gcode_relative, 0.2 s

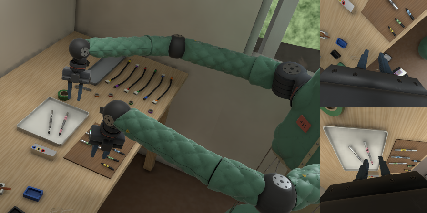R 898 -612 897, 14 25 -96, -87 50 0, 29. L 936 -224 947, 12 -18 -98, -93 31 -18, 30. Camera 1312 568 1852, -47 -65 -60, -87 46 19

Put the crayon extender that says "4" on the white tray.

T1 G91 G1 X-18.1 Y13.6 Z21.7 A-0.1 B-0.1 C-0.1 S29.4
T2 G91 G1 X-0.2 Y0.6 Z0.5
